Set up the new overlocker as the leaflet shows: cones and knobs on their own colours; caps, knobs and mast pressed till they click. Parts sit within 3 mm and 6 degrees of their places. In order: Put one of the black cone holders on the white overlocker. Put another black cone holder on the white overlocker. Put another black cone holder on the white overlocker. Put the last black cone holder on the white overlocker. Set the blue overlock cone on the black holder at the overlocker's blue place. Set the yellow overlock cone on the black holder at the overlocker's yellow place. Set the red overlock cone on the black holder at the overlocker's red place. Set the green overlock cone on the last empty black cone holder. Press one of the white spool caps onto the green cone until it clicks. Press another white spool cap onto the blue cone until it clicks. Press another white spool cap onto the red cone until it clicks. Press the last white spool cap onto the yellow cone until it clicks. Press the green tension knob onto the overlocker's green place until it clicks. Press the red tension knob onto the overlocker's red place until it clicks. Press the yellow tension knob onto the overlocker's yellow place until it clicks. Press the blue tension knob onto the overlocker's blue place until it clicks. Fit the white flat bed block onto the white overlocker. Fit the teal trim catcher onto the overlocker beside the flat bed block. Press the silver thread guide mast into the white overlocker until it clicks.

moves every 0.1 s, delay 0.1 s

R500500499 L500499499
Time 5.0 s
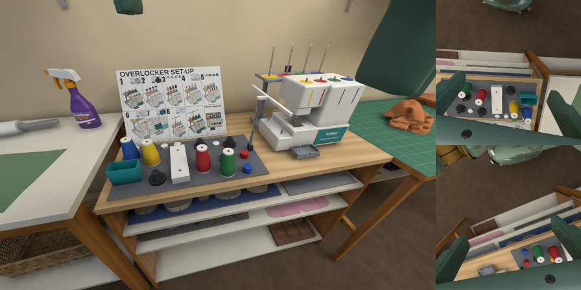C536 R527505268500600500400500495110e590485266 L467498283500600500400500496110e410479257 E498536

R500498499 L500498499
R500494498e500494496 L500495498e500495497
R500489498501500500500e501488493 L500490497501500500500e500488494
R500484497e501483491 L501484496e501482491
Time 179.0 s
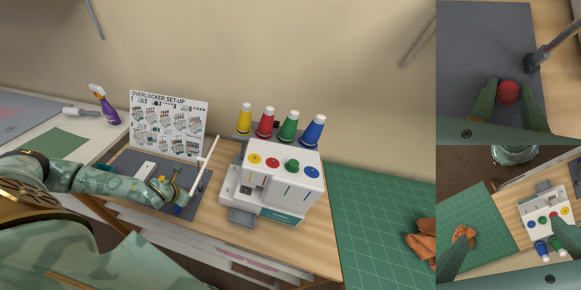C544 R558504273500600500413500549110e594480218 L467656340531582548583500445030e389574305 E530545

L499463503500503500500
L499454507500505500500
L500450510499506500500
L500448512499506500500
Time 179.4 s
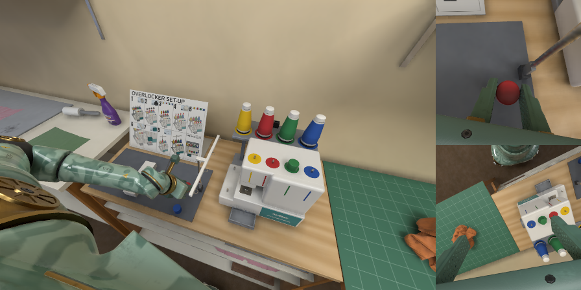C544 R558504273500600500413500549110e595480218 L467642341534582547581501441030e385563307 E530545

L502448513500507499500
L504449513500507499500
L509449512500506500500
L515450510500506500500
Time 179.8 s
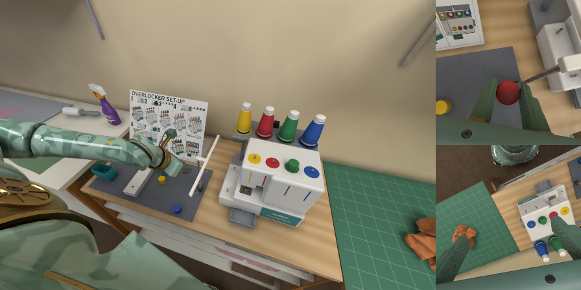C544 R558504273500600500413500549110e595480218 L468619346539582543574500433030e381548307 E530545

L523454506500507500500
L530458501500507500500
L537463497500506500500
L542468494500505500500
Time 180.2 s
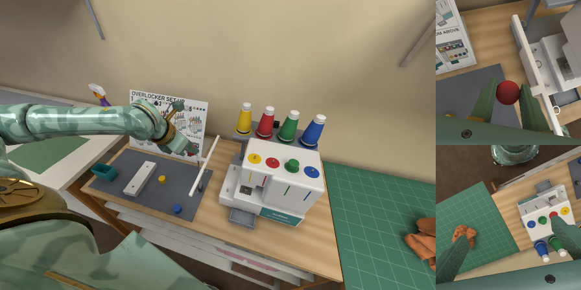C544 R557504273500600500413500549110e595480218 L477598349542582539567500426030e384549310 E530545

L546473492500505500500
L548478490500505500500
L549481488500504500500e551510531
L549484486501504499500
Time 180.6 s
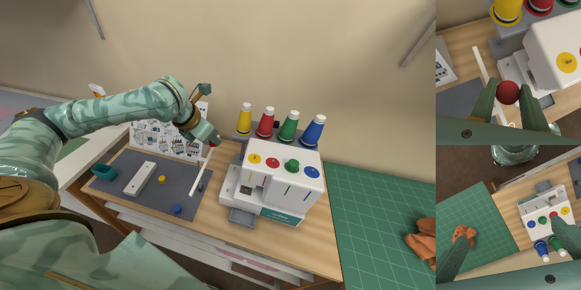C544 R557504273500600500413500549110e594480218 L497586345545582535561500421030e402559324 E530545

L550488485501505499500
L550491485500505499500
L549494486500505500500
L547499486500505500500
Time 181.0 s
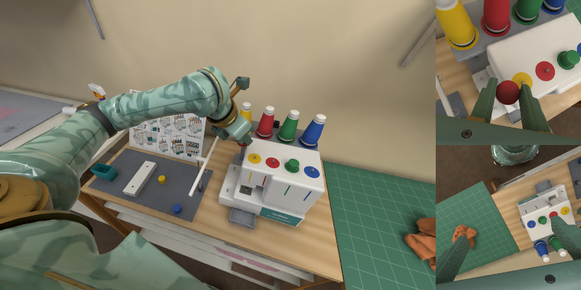C544 R557504273500600500413500549110e594479218 L519580339548582532555500417030e426560334 E530545

L540504488500505499500
L530508490500505499500
L520511493500504499500
L512515496500504499500
